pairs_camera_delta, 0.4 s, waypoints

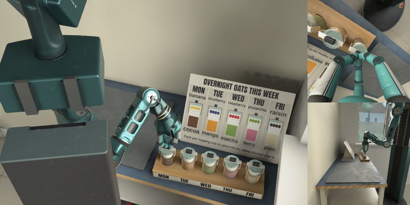R 52 157 1363, 2 72 70, -96 -17 21, 0, tips 0 -7 153, 7 4 153, -7 4 153. Base. Camera 2012, -2 -72 -70

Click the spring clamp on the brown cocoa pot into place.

position x=-1 y=+8 z=+7 rotation rx=-0.2 ry=-0.2 rz=+0.2 grip=+27 thumb thumb_x=+0 thumb_y=+24 thumb_z=-15 index index_x=-27 index_y=-16 index_z=-22 middle middle_x=+29 middle_y=-17 middle_z=-23 | base forward=+0 left=+0 turn_left=+0.0
